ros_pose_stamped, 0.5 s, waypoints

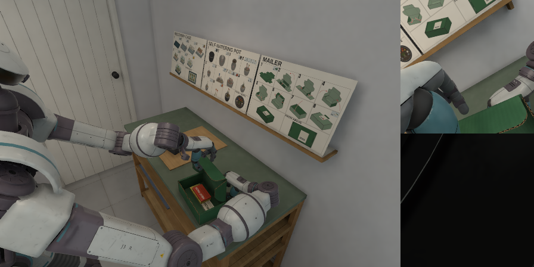R 720 -112 46, -24 55 -80, -5 81 58, 24, tips 22 28 153, 22 88 155, 9 55 93. L 643 -97 242, 21 2 -98, -98 -6 -21, 27, tips 21 -26 153, 22 -91 155, 8 -54 93. Base. Camera 220 -685 866, 47 69 -55, 83 -56 -1
right_pose: {position: {x: 0.7203, y: -0.1115, z: 0.0459}, orientation: {x: 0.062, y: -0.946, z: -0.298, w: 0.110}}
right_gripper: {position: 0.0236}
right_thumb: {thumb_x: 0.0219, thumb_y: 0.0276, thumb_z: 0.1530}
right_index: {index_x: 0.0223, index_y: 0.0885, index_z: 0.1550}
right_middle: {middle_x: 0.0089, middle_y: 0.0546, middle_z: 0.0930}
left_pose: {position: {x: 0.6428, y: -0.0968, z: 0.2417}, orientation: {x: -0.725, y: 0.681, z: -0.072, w: 0.078}}
left_gripper: {position: 0.0267}
left_thumb: {thumb_x: 0.0212, thumb_y: -0.0257, thumb_z: 0.1532}
left_index: {index_x: 0.0223, index_y: -0.0912, index_z: 0.1546}
left_middle: {middle_x: 0.0081, middle_y: -0.0545, middle_z: 0.0926}
base: {forward: 0.0000, left: 0.0000, turn_left: 0.000}

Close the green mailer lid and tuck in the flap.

right_pose: {position: {x: 0.7205, y: -0.1116, z: 0.0456}, orientation: {x: 0.062, y: -0.946, z: -0.298, w: 0.110}}
right_gripper: {position: 0.0234}
right_thumb: {thumb_x: 0.0219, thumb_y: 0.0275, thumb_z: 0.1530}
right_index: {index_x: 0.0223, index_y: 0.0886, index_z: 0.1551}
right_middle: {middle_x: 0.0089, middle_y: 0.0542, middle_z: 0.0922}
left_pose: {position: {x: 0.6728, y: -0.0967, z: 0.2470}, orientation: {x: -0.730, y: 0.683, z: -0.001, w: 0.003}}
left_gripper: {position: 0.0264}
left_thumb: {thumb_x: 0.0214, thumb_y: -0.0258, thumb_z: 0.1532}
left_index: {index_x: 0.0222, index_y: -0.0905, index_z: 0.1545}
left_middle: {middle_x: 0.0080, middle_y: -0.0546, middle_z: 0.0928}
base: {forward: 0.0000, left: 0.0001, turn_left: 0.000}
